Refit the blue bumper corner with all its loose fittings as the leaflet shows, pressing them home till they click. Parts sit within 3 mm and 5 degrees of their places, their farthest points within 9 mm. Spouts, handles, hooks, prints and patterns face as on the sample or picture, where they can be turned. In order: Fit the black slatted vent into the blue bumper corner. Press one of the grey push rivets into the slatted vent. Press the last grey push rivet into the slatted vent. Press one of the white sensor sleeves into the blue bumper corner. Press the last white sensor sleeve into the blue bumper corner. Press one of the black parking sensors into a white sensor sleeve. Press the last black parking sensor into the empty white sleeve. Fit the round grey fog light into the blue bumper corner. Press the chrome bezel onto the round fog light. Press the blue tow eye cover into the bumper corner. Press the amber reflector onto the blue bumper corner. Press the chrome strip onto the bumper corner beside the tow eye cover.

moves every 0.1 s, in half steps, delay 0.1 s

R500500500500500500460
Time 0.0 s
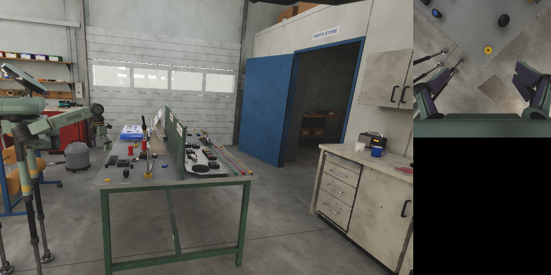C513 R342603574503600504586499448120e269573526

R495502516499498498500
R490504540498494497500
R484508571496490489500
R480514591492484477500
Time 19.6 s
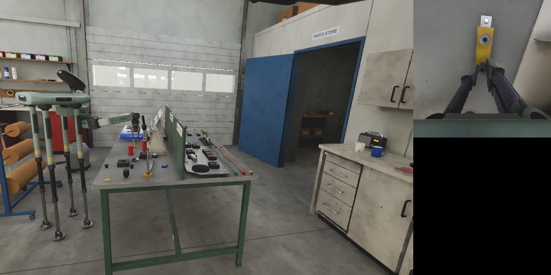C513 R335639765500600500594500533018e263592712

R479458544499498489500
R466456567498496476500
R458454585501496465500
R453452600504494459500
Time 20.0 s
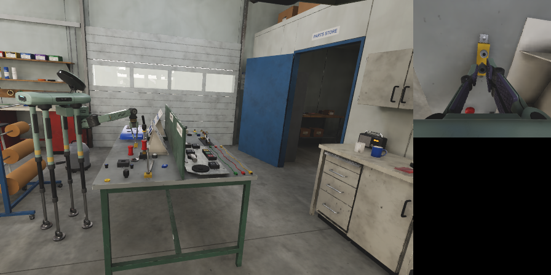C513 R330630777512599499593489535018e262587712

R450456603507494467500
R447456610508492482500
R448460612509490495500
R449462609508490502500
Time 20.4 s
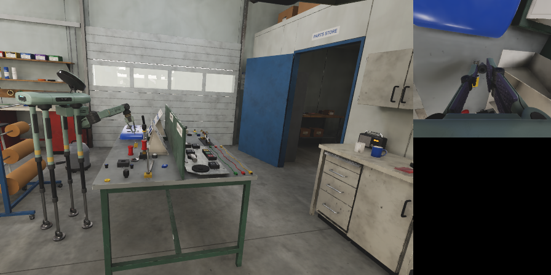C513 R319620799532595504587469539018e262580714

R448464612509490504500
R446466613509490504500
R446470613507490505500
R446474613506492503500e556498581
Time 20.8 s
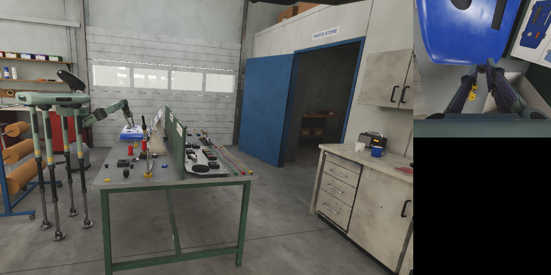C513 R307613823529595512585469543018e271574727

R446478613508492502500e558508587
R446484613509490504500
R445486615507490505500e538492598
R445492615506490506500e543512611
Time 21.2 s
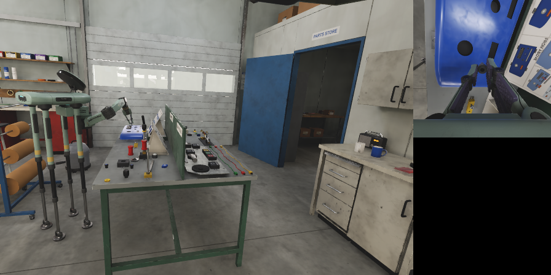C513 R296608847526595518582469547018e281572745

R445504615496492514500e537510628
R445514611482492526500
R446526604474494531500
R450542592473494526500
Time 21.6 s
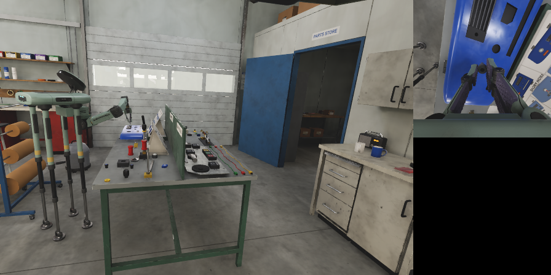C513 R284609870511599512583484554018e289572772

R460554568480496518500
R478556538490498508500
R492542514
hold
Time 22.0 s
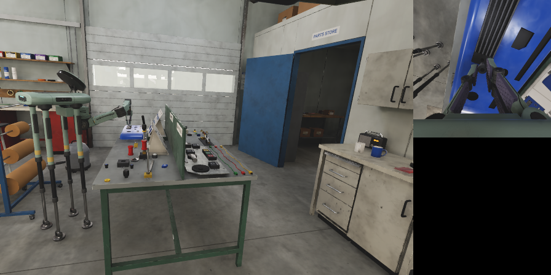C513 R277620883500600499583500556018e289575795

R500504500
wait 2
R500500500
R498502501
R498506501
